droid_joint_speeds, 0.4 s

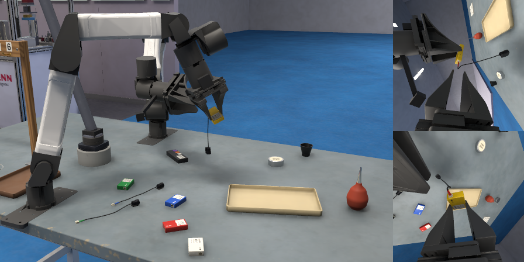R joints 35 16 74 65 95 87, 402 -22 197, 40 18 -90, 70 57 43, 29. L joints 67 -10 146 -42 153 66, 327 9 200, 100 -7 -3, 0 46 -89, 22. Camera 794 -1046 479, -38 88 -29, 92 40 0

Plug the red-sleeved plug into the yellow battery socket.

[0.00, 0.00, 0.00, 0.00, 0.00, 0.00, 0.75, 0.02, -0.02, 0.01, 0.01, 0.02, 0.00, 0.71]
